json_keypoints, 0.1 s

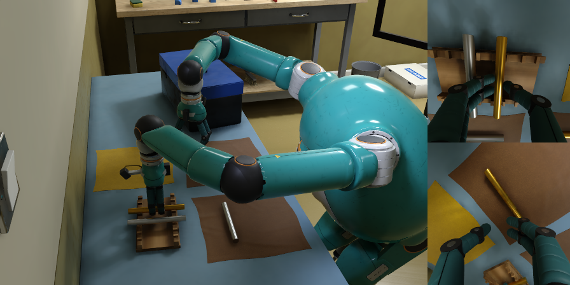R 473 -151 87, 0 0 -100, -87 50 0, 26, tips 0 -22 145, 12 21 146, -12 22 146. L 590 88 41, 0 0 -100, 2 -100 0, 13, tips 0 16 146, 12 -14 147, -12 -15 147. Base. Camera 548 1032 788, -10 -86 -51, -99 12 0
{"right": {"points": [473.4, -150.3, 207.3, 493.1, -162.2, 87.3, 452.9, -138.9, 87.4], "thumb": [0.0, -22.2, 145.5], "index": [11.5, 21.2, 146.4], "middle": [-11.5, 21.6, 146.4]}, "left": {"points": [590.3, 88.5, 161.5, 590.4, 71.8, 41.5, 589.9, 104.8, 41.4], "thumb": [0.0, 15.7, 146.1], "index": [11.5, -14.2, 146.8], "middle": [-11.5, -14.7, 146.8]}, "base": [0.0, 0.0, 0.000]}

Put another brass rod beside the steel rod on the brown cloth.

{"right": {"points": [473.4, -150.4, 207.3, 493.2, -162.3, 87.2, 452.8, -139.0, 87.3], "index": [11.5, 21.1, 146.4], "middle": [-11.5, 21.4, 146.4]}, "left": {"points": [590.3, 88.3, 161.2, 590.3, 78.1, 41.2, 590.0, 98.1, 41.2], "thumb": [0.0, -2.4, 138.4], "index": [11.5, -4.3, 142.1], "middle": [-11.5, -3.1, 142.1]}}
